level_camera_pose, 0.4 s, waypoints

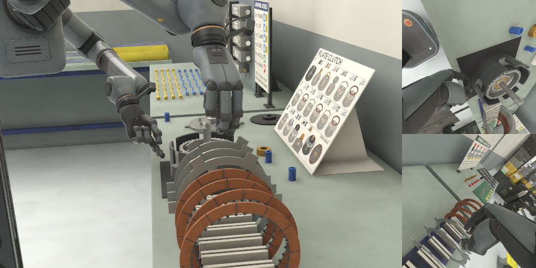R 31 247 870, -8 99 8, 24 10 -97, 20, tips 16 29 124, 25 65 125, 6 65 125, -13 40 66. L -138 388 1286, 49 -7 -87, -4 -100 6, 0, tips 35 -78 95, 30 -110 121, 6 -40 65, -13 -38 59. Base. Camera 493, -1 29 96, 100 4 0
R508562467492599508524510403020t500500500i500500500m500500500r500500500 L465597572549493413496400506000t500500500i500500500m500500500r500500500 B500500500

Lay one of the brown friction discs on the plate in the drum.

R507568450499600501510501401020i500501500
